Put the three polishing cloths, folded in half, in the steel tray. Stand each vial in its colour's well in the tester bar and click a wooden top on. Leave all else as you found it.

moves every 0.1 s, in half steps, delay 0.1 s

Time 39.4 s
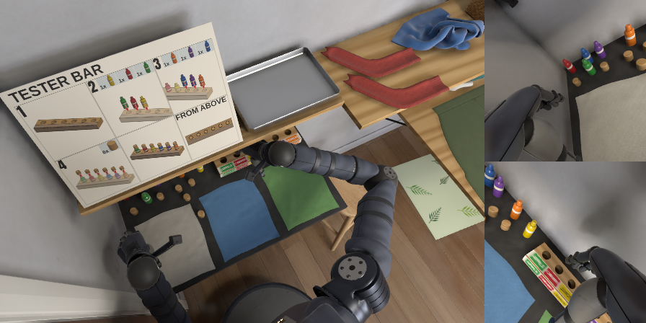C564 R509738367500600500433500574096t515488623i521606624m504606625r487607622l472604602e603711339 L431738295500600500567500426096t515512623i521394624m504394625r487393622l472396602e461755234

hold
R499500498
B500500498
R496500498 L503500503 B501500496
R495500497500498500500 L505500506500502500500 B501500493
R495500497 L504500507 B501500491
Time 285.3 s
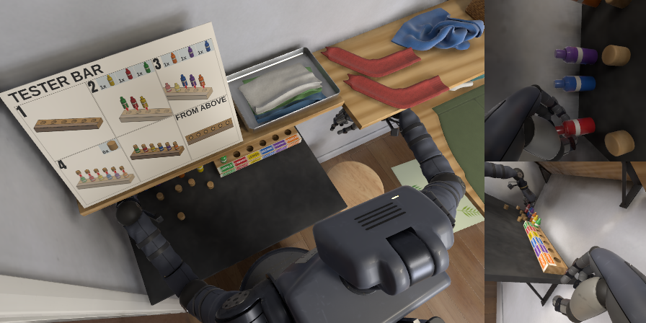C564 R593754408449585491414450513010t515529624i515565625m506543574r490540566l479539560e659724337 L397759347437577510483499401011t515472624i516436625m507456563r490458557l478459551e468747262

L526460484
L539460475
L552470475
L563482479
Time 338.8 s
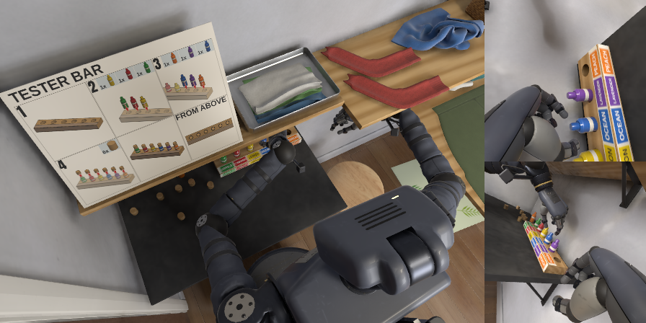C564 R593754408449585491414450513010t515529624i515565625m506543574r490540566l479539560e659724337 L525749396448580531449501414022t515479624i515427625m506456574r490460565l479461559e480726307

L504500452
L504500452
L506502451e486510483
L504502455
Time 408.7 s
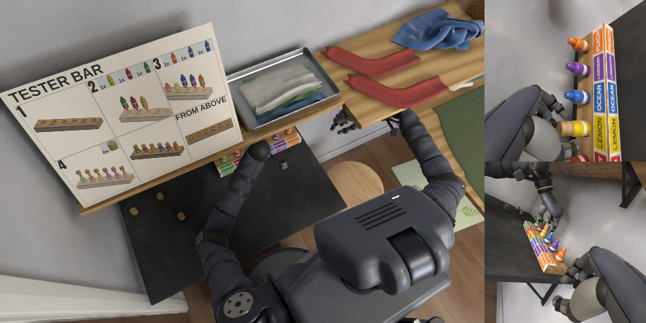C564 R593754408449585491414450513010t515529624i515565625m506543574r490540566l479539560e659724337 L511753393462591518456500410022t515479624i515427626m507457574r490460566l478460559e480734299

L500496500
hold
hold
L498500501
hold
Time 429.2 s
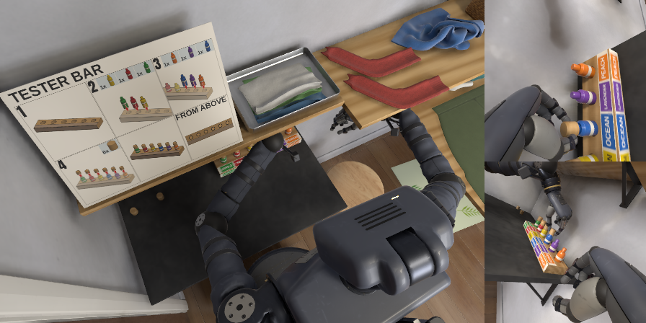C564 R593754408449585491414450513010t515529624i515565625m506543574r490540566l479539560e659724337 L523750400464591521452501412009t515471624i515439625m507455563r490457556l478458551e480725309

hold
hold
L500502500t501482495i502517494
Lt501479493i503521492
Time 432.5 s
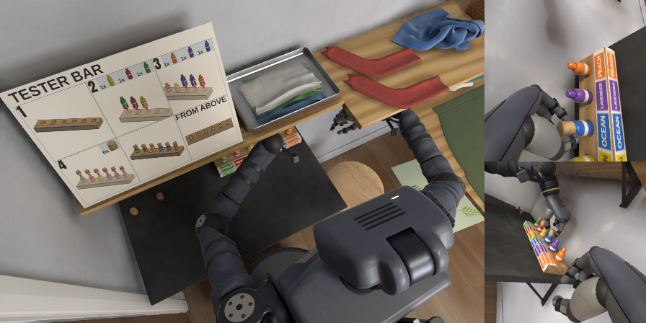C564 R593754408449585491414450513010t515529624i515565625m506543574r490540566l479539560e659724337 L523753400464591521452501412008t517470624i516438626m507455563r490457556l478458551e480726308

L500502500
L500504500
L499506498
L499506498
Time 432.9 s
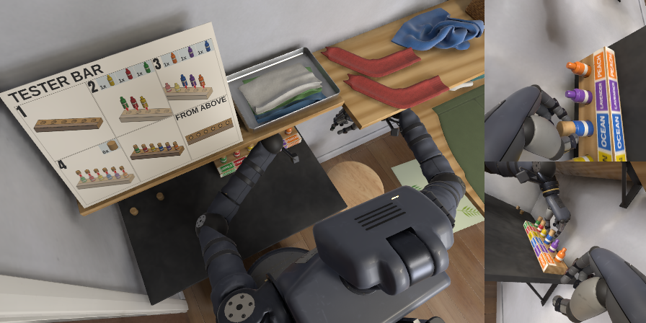C564 R593754408449585491414450513010t515529624i515565625m506543574r490540566l479539560e659724337 L523753400464591521452501413008t517470625i516438626m507455563r490457556l478458551e480726308

hold
hold
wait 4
Lt500493498i500508498
Lt501500500i500501500
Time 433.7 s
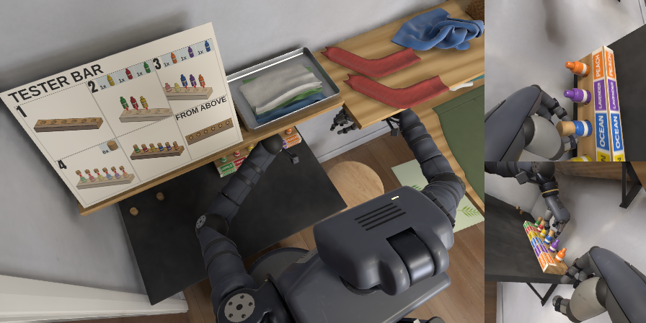C564 R593754408449585491414450513010t515529624i515565625m506543574r490540566l479539560e659724337 L523754400464591521452501413008t516470624i516438626m507455563r490457556l478458551e480726308

Lt500502500i500499500
Lt500503500i500497500
L498502501t500503500i500496500
Lt500507500i500491500m500500502r500501502l500501502
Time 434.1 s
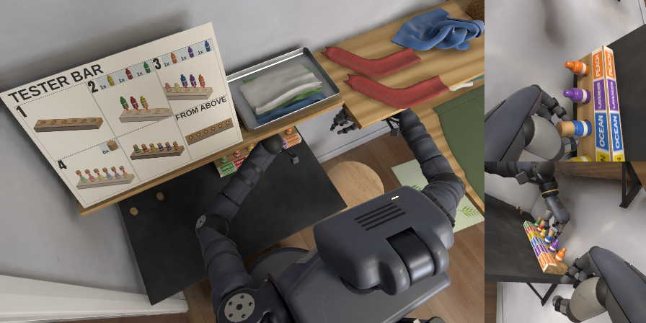C564 R593754408449585491414450513010t515529624i515565625m506543574r490540566l479539560e659724337 L523754400464591521452501412014t516474625i516435626m507455563r490457556l478458551e480726307

Lt500505500i500493499m500501507r500501504l500501504
Lt499503500m500502507l500501503
Li499499500m500501507r500501506l501502503
Lm500500505l501501503
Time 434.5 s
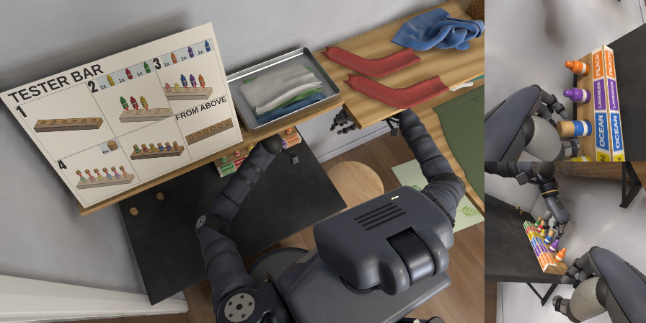C564 R593754408449585491414450513010t515529624i515565625m506543574r490540566l479539560e659724337 L523754400464591521452501412021t516479625i516428625m507457570r490459560l478460555e480726307

Lr500501505l501501504
Lr500500502l500500502
Lr500500501l500500502
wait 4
L502498499
hold
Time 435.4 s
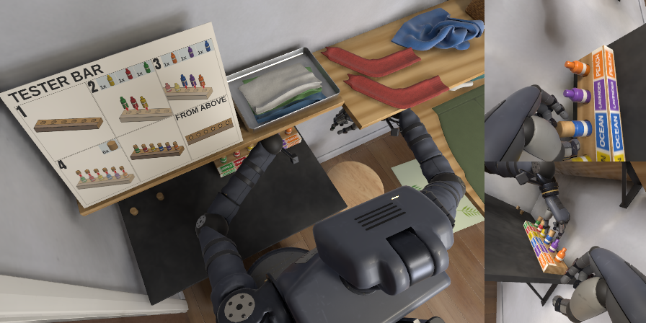C564 R593754408449585491414450513010t515529624i515565625m506543574r490540566l479539560e659724337 L523754400464591521452501412021t515479625i515428626m507457574r490460566l478461560e480726307

hold
hold
L506490495
L512478490
L521470482
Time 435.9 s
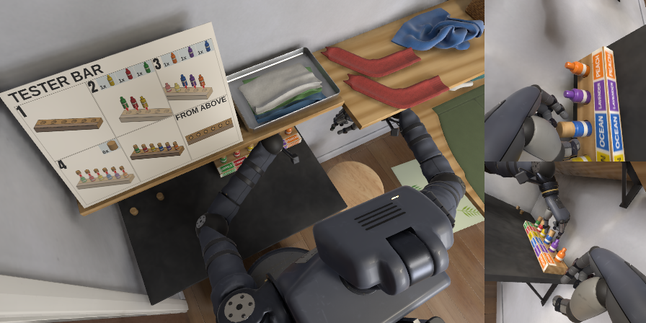C564 R593754408449585491414450513010t515529624i515565625m506543574r490540566l479539560e659724337 L524753399464591521452501413021t515479625i515428626m507457574r490460566l478461560e480726308

L524468472e492486506
L512480464e472484500
L492496460e466498487
L480506454e467512473
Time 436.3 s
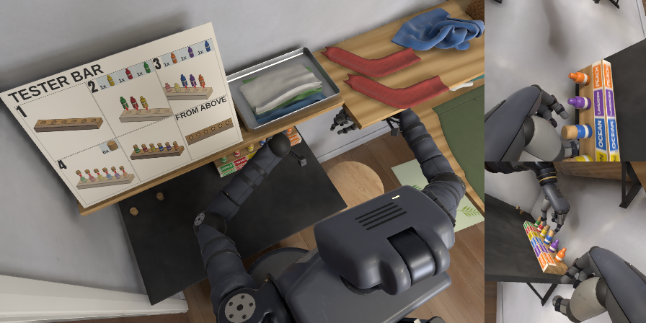C564 R593754408449585491415450513010t515529624i515565625m506543574r490540566l479539560e659724337 L527747393464591521452501413021t515479625i515428626m507457574r490460566l478461560e476724307

L476510452
L475512451
L474512454
L474512454
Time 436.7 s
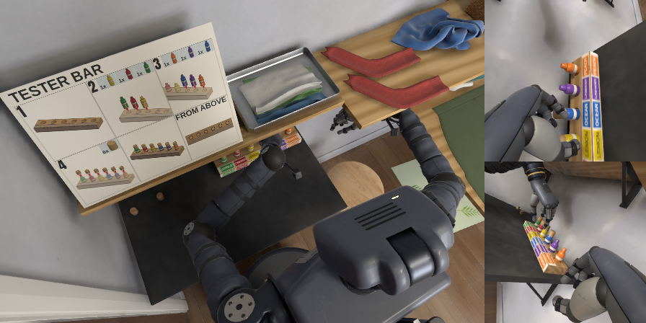C564 R593754408449585491414450513010t515529624i515565625m506543574r490540566l479539560e659724337 L522749384464591521452501413021t515479625i515428626m507457574r490460566l478461560e470727301

L473510452
L473510452e477520457
L474510454
L474512454
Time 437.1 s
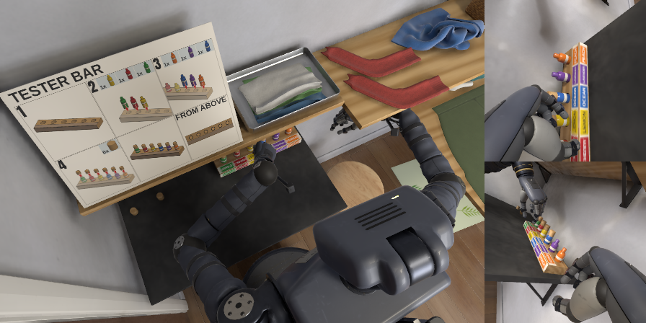C564 R593754408449585491414450513010t515529624i515565625m506543574r490540566l479539560e659724337 L516752372464591521452501413021t515479625i515428626m507457574r490460566l478461560e462732289

L474512454
L477510457
L478508461
L483506470
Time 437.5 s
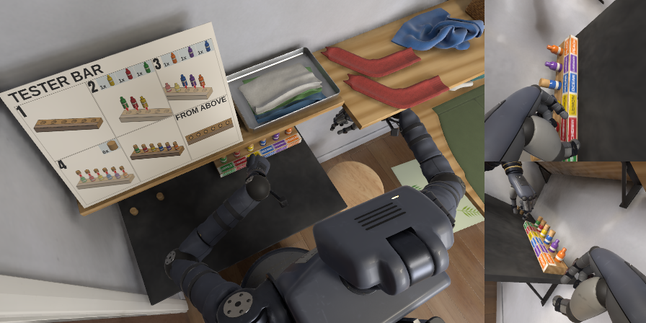C564 R593754408449585491414450513010t515529624i515565625m506543574r490540566l479539560e659724337 L511754363464591521452501413021t515479625i515428626m507457574r490460566l478461560e458733282

L490506479
L495504491
L497502497
hold
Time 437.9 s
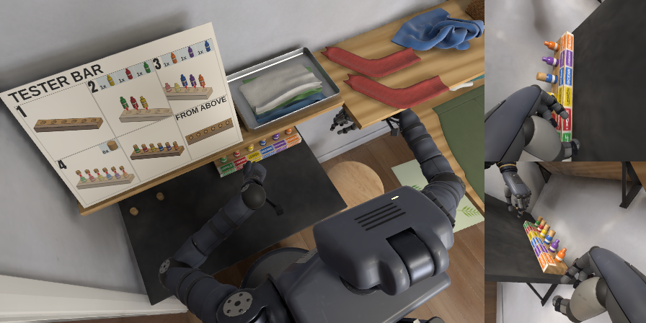C564 R593754408449585491414450513010t515529624i515565625m506543574r490540566l479539560e659724337 L508755358464591521452501413021t515479625i515428626m507457574r490460566l478461560e455733277

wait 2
L498498501
L491496505e502504496
L482492510e505510491
L473490512502498499500e510512487
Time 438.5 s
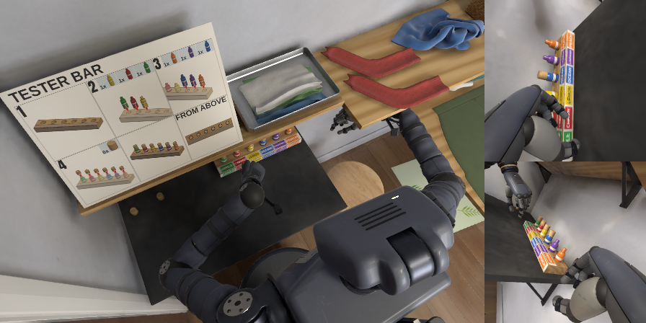C564 R593754408449585491414450513010t515529624i515565625m506543574r490540566l479539560e659724337 L506754359464591521452501412021t515479625i515428626m507457574r490460566l478461560e456734276

L462486514e509516482
L451486513500498497500e513520478
L438488513500496497500e515522474
L427490509502494499500e517522470
